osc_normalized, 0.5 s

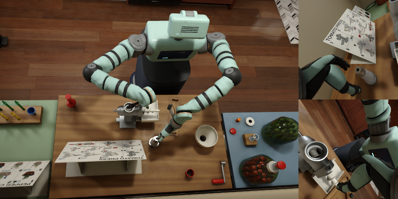R 412 -192 1024, 26 23 -94, -96 5 -26, 46, tips 13 10 105, 18 69 105, 3 69 106. L 569 -112 938, -2 -1 -100, -70 72 1, 58, tips 13 -4 104, 18 -74 106, 4 -75 106. Base. Camera 859 -370 2173, -37 15 -92, 11 99 12

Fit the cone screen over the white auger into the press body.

[-0.001, 0.002, 0.001, 0.000, 0.000, 0.000, -0.15, 0.000, 0.000, 0.000, 0.000, 0.000, 0.000, 0.000, 0.000, 0.000, 0.037, -0.162, -0.092, 0.022, -0.020, -0.061, -0.44, 0.000, 0.000, 0.000, 0.000, 0.000, 0.000, 0.000, 0.000, 0.000, 0.000, 0.000, 0.000]
